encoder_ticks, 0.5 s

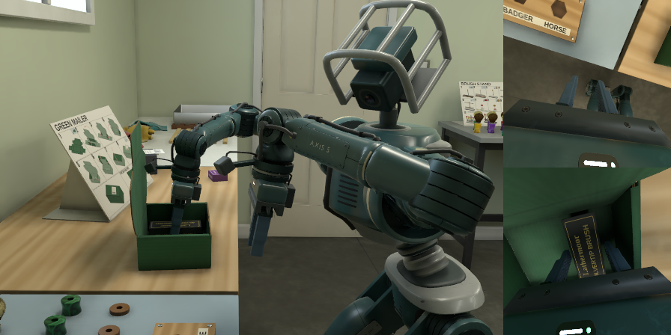R joints 103 30 -100 95 90 -81 64, 511 -105 38, 19 0 -98, 2 -100 0, 62. L joints 139 69 -115 127 108 -92 55, 357 279 142, 17 0 -98, -1 -100 0, 34. Torso joints 270. Base. Camera 462 1113 481, -11 -97 -23, -99 11 2
3216,2388,911,3134,3077,1130,2778,62,3634,2836,745,3489,3277,997,2669,34,270,0,0,2048

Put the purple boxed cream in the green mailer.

3281,2388,969,3119,3142,1044,2760,62,3634,2836,745,3489,3277,997,2668,34,270,0,0,2048
